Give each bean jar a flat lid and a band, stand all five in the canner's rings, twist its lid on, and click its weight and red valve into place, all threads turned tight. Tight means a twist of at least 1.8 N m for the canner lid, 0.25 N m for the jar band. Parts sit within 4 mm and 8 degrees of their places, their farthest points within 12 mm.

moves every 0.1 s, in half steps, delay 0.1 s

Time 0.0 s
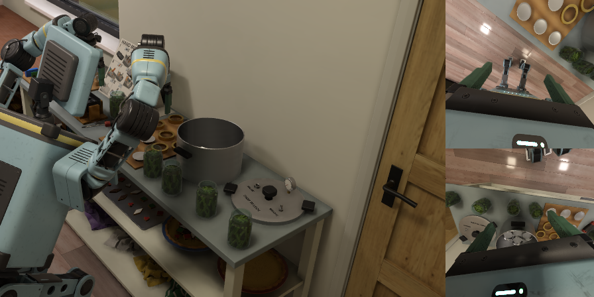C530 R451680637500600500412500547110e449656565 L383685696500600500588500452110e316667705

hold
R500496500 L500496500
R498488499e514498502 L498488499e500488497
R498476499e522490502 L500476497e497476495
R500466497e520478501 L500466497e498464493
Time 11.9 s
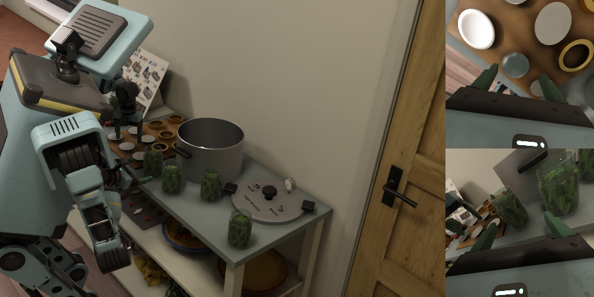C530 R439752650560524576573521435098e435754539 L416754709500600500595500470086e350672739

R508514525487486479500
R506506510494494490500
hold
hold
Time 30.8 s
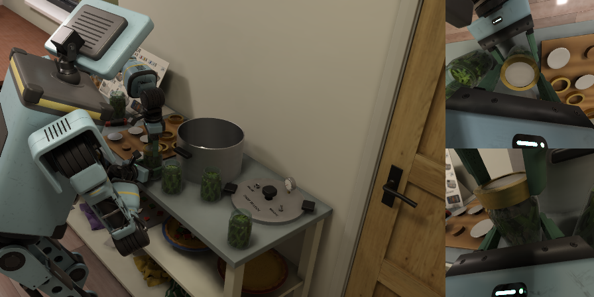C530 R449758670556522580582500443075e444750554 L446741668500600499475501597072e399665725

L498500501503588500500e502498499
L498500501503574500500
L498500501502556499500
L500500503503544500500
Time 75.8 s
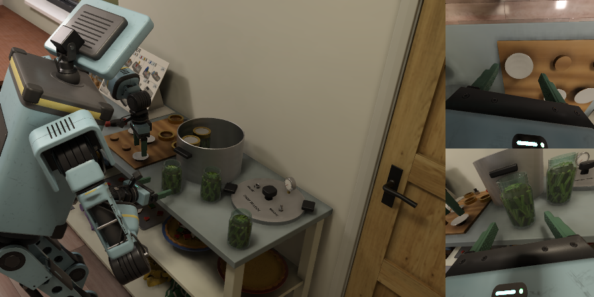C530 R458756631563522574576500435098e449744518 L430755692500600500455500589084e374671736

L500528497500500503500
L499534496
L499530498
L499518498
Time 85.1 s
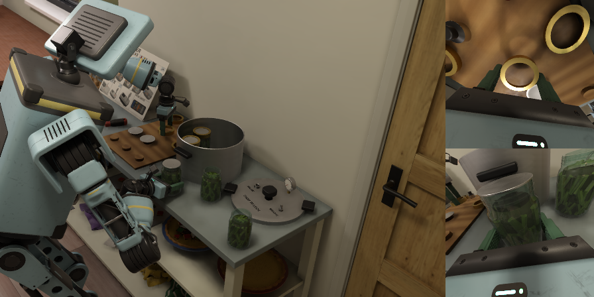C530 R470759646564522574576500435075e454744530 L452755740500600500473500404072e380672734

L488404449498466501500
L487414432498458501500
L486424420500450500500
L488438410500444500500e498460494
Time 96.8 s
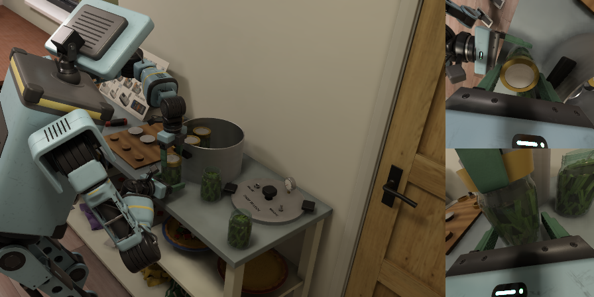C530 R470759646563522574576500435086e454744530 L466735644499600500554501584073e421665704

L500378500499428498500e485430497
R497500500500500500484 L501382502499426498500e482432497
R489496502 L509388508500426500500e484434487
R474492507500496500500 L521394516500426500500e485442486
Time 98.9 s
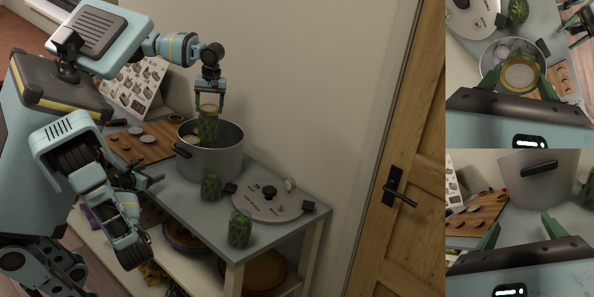C530 R450754651556521580582500443086e449748536 L498697668500600500400500507073e424645690

L502590499e505538515
L502600499e505542512
L500598497e507544508
L500590497e508544503
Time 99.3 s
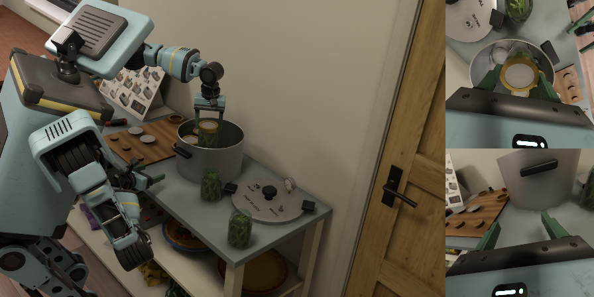C530 R450754651556522580582500443086e449748536 L498716668500600500400500507073e426654693

L499578498e508538501
L499558498e507532499
L502538499e505520496
L502528499e503516497
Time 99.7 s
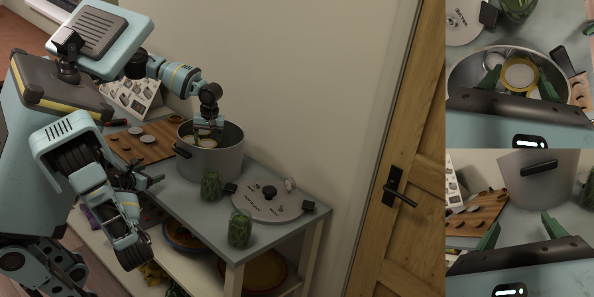C530 R450754651556522580582500443086e449749536 L498734668499600500400499507073e427663693

L499524498e502514499
L500512500e500508500
hold
hold
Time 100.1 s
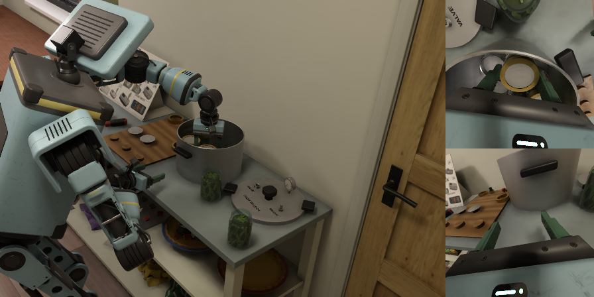C530 R450754651556521580582500443086e449748536 L498739668499600500400499507073e428666693

hold
L497506500500500500511
hold
L500502500
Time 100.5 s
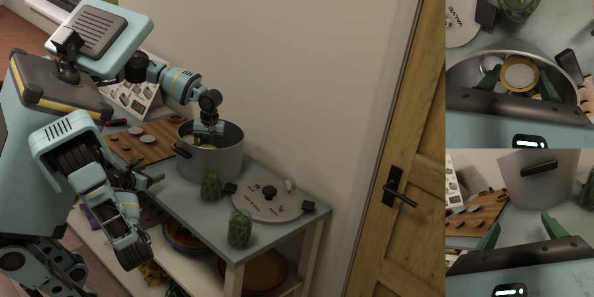C530 R450754651556521580582500443086e449748536 L498739668499600500400499507081e428666693

hold
hold
L500500500
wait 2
L500480500
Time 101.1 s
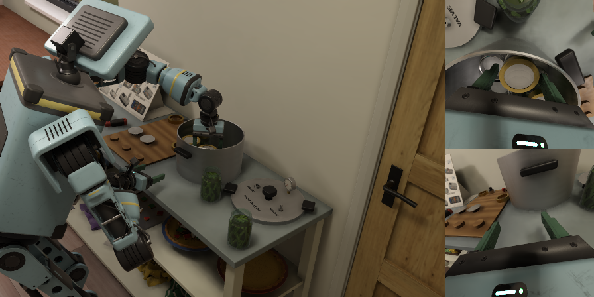C530 R450754651556521580582500443086e449748536 L498740668499600500400499507084e428666693

L498456501
L491428505e488456510
L481414508e477440517
L466416519
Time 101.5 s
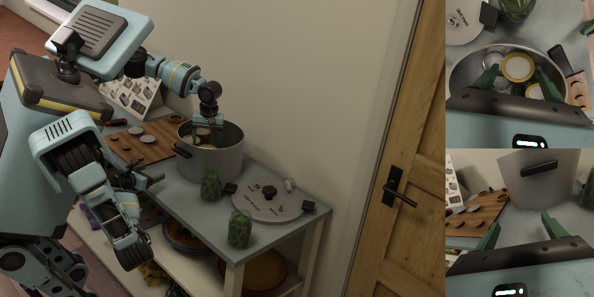C530 R450754651556521580582500443086e449748536 L497728668499600500400499507084e427661694

L448434529500500500500
L430460539
L423480542
L433498536e448484553
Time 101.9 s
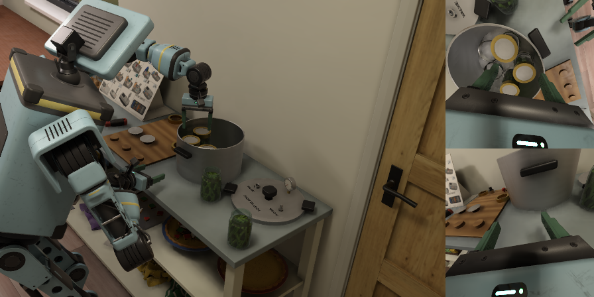C530 R450754651556521580582500443086e449748536 L484716675500600500400500507084e417650704

L454506526e463490534
L476508512
hold
hold
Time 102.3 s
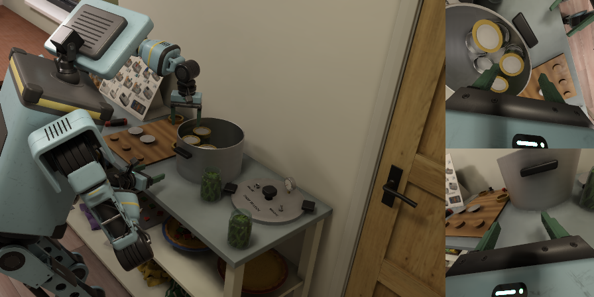C530 R450754651556521580582500443086e449748536 L476717680500600500400500507084e408648713

L500500500
hold
B504496494
B512490484
B520482472
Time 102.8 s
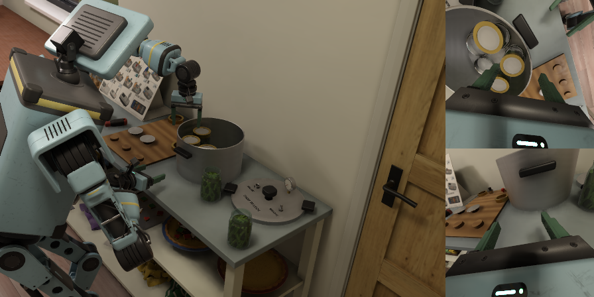C530 R451754650557521579581500442086e449748535 L478717678500600500400500508084e410648713

B527475462
B532469455
B535466450
B536465448
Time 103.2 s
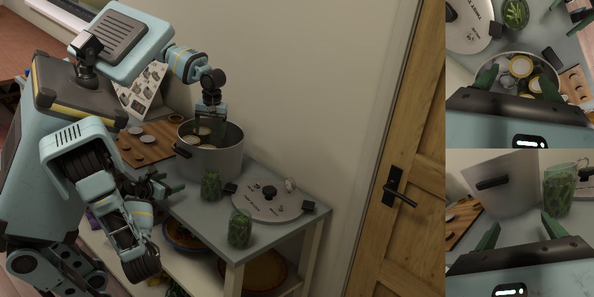C530 R474754634566522572574500432086e457748523 L503717660499600500402500520084e436648703

B535466449
B533469453
B528473460
B522479468
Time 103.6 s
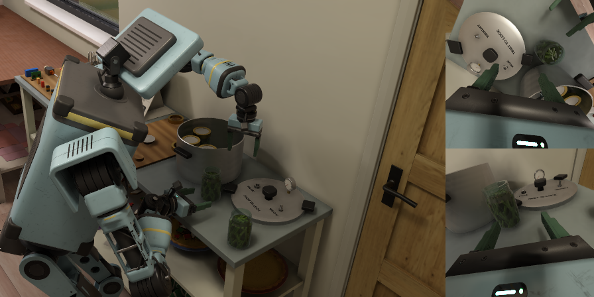C530 R499754611576522562563500422086e465748504 L532717632499600500406499534084e472648685

B515486479
B507494490
hold
hold
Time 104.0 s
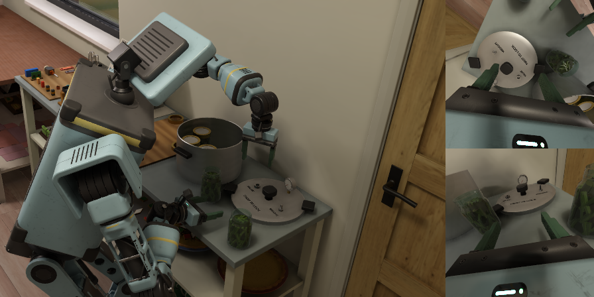C530 R507754602579522557559501419086e468748494 L541717621499600500408499540084e487648675

hold
hold
hold
hold
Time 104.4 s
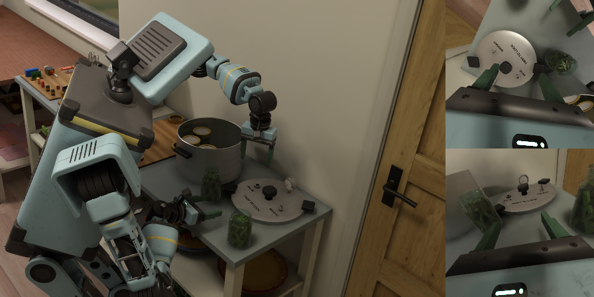C530 R506754603579521557559500419086e468748495 L540717621499600500408499539084e487648675

hold
R493502512500494500500 L489498519500496500503
R487504527500484500500 L478494541501490498500
R479504548500476500500 L463490567501484498500
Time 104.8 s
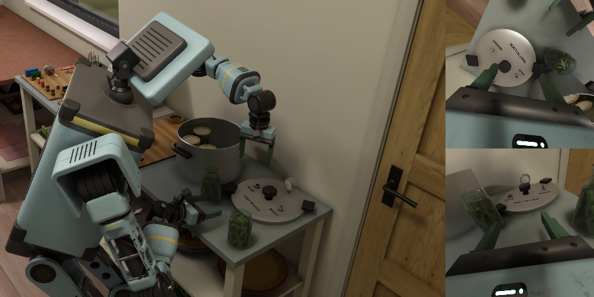C530 R505754604577521560561500421086e468748495 L539717624500600500407500537087e486648676

R472506560498470499500 L451488583500480500500e444488572
R467508564498466499500 L446488591500478500500e431488578
R468508562500466500512 L442488591500478500500e429496574
R473506549500472500500 L440488590499478502500e423502573
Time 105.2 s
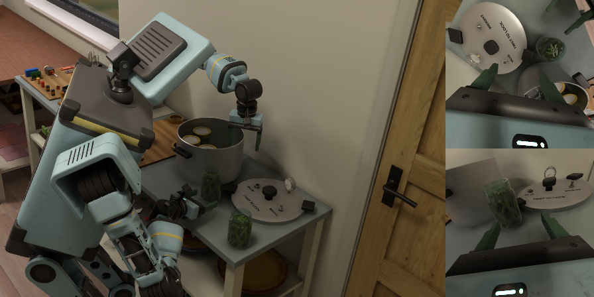C530 R499756617562521576577500437086e473746498 L528714642501600500403501523087e475646691

R483504534499480502500 L438490589499476502500e417508570
R490502517499488502500 L438492589500476500500e416518564
L436498590502478501500e413520558
L433504586501478503500e412538555
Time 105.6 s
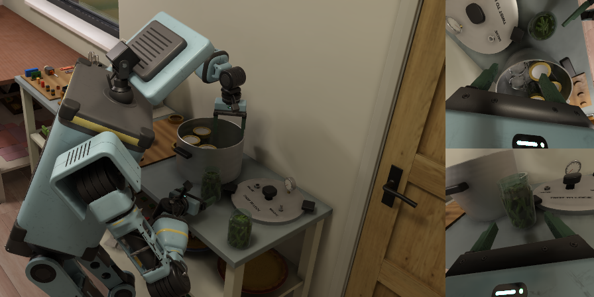C530 R496757623551522583585500447098e478744501 L515712661500600500400501506087e457648707

L432506585502478501500e410554551
L430512584502476501500
L431514582500476500500
L429516581500478500500
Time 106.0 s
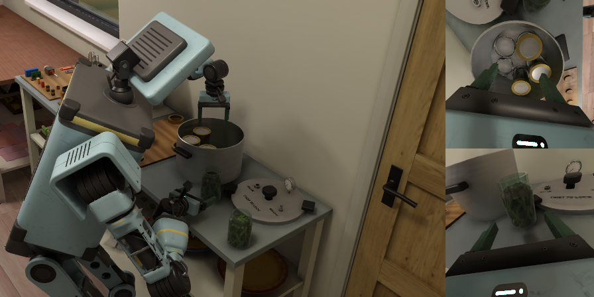C530 R496757623551522583585500447098e478744501 L500714679500600500401500489087e437658718

L426516579502478501500
L424516578502476501500
L423518576499476502500
L423518573499478502500
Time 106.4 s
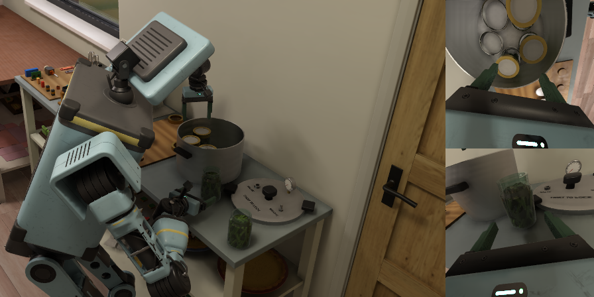C530 R496757623551522583585500447098e478744501 L484718696500600500404500472087e415672722

L423518573502478501500e410548484
L421522572502478501500
L417526570502478501500e411530471
L419532566500478500500e413512467
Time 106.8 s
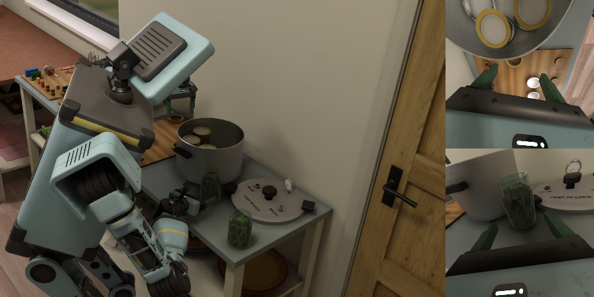C530 R496757623551522583585500447098e478744501 L467722711500600500410500456087e394684718

L420538565500478500500e421504465
L422546561502480501500e427516462
L423550557502480501500
L425554553500480500500
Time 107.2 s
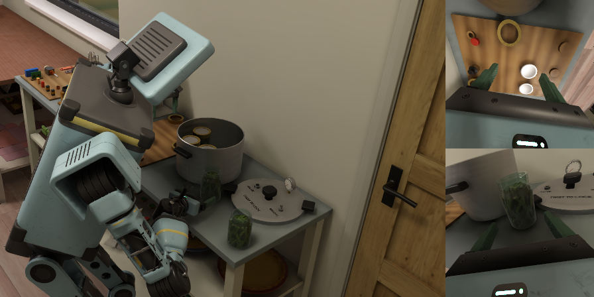C530 R496757623551522583585500447098e478744501 L449731725500600500418500443087e377687710

L425558553500480500500e451518462
L424560551500480500500e457518463
L425560549500482500500e460512465
L423558548502482501500e469510470
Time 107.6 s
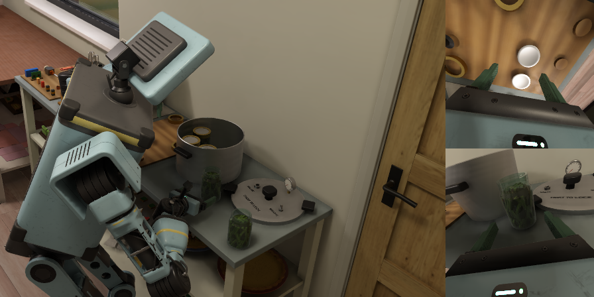C530 R496757623551522583585500447098e478744501 L433744736500600499428500431087e366691702

L427554545502482501500e476512474
L440544535500484500500e483510481
L458532524500490500500e489508487
L479516513e495508493
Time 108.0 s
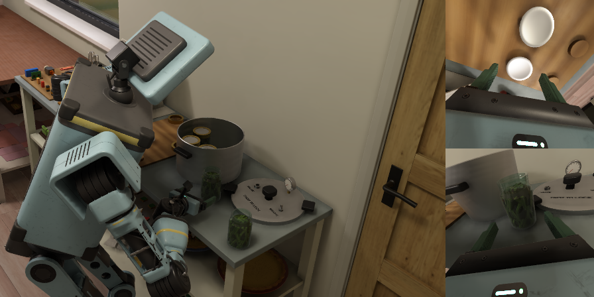C530 R496756623551522583585500447098e478744501 L419754744500600499437500423087e360693696

L494504503502498501500e498504496
hold
hold
L503514499
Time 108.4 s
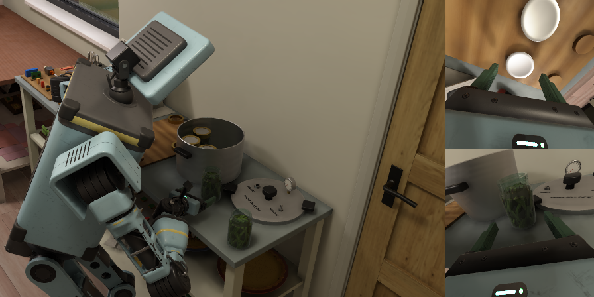C530 R496757623552522583585500447098e478744501 L417755745500600500438500422087e359694695

L503528499
L504534498
L505530496
L504518498
